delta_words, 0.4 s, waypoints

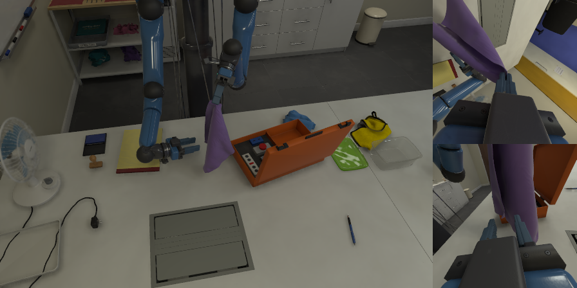R -100 992 907, 89 17 41, 42 0 -91, 41. L -6 753 916, -30 59 -75, 14 -75 -65, 2. Base. Camera 1182, 0 74 67, 100 0 0

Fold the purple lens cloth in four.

R right 4 away 2 L right 0 tipaway 0 close 1
